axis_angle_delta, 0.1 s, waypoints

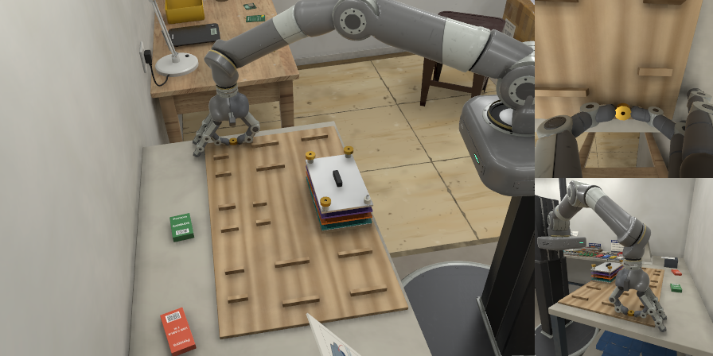R 749 -264 13, 2 0 -100, 99 13 2, 21, tips 0 -25 157, 30 109 170, 0 20 159, -30 110 169. Base. Camera 560 1025 966, 6 -76 -65, -100 -2 -7

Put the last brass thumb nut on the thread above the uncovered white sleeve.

position: 0.0 0.0 0.5; gripper: 0.7; thumb: 0.0 0.4 -0.1; index: 0.0 -0.4 0.2; middle: 0.0 -0.7 -0.2; ring: 0.0 -0.5 0.3
base: 0.0 0.0 0.0
